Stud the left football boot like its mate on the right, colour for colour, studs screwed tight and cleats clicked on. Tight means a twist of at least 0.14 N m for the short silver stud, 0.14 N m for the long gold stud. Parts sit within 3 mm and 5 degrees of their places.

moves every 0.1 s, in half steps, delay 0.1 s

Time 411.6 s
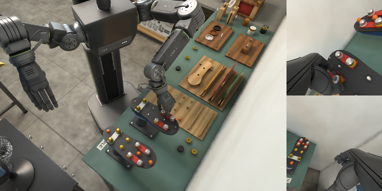C556 R429635339500600500553500415081t513490603i518589604m503590605r489590602l476588586e362620402 L526705363499600501430498571014t513479605i513442605m506463558r492467551l482467546e552633441

L500496506500358497500i500505500e355476430
L497494505500394497500t500499500i500506500e386486451
L497494503500440497500t501496499i500503499
Lt502490497i502508497m500500499r500500499l501500499
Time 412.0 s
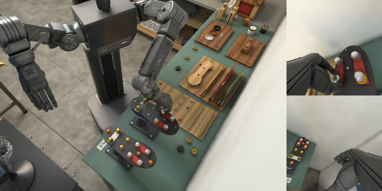C556 R429635339500600500553500415081t513490603i518589604m503590605r489590602l476588586e362620402 L526704363499600500400499507008t512476605i513447606m506463562r492466555l482467550e531629430

Lt502485495i502514495m500500497r500500497l501500498
Lt502485495i503515495
Li502514495m500500497r500500498l500500498
Lm500500497r500500498l500500498
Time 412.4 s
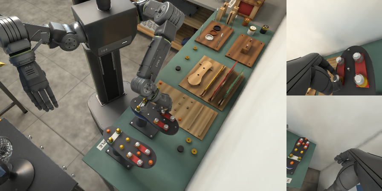C556 R429635339500600500553500415081t513490603i518589604m503590605r489590602l476588586e362620402 L526704363500600500400500501005t512473604i514448605m506463559r492466553l482467548e527629428

L500498503500504500500r500500498
L501498504500542500500m500500497r500500498l501499498e540500516
L501498504500586500500
L501498504498622501500m500500498r500500498l500500498e604496556
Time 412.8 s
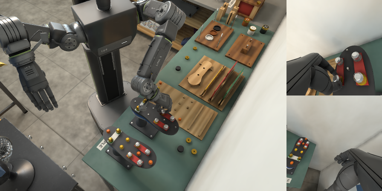C556 R429635339500600500553500415081t513490603i518589604m503590605r489590602l476588586e362620402 L526705363500600501401500513005t513473604i513448605m506463556r492466551l483466545e529628429

L498498504500638503500m500500498r500500498l500500498e630524567
L500498503500644503500e636546575
L500498503498644501500
L500496503497646500500t500486496m500499499r500499499l500499499
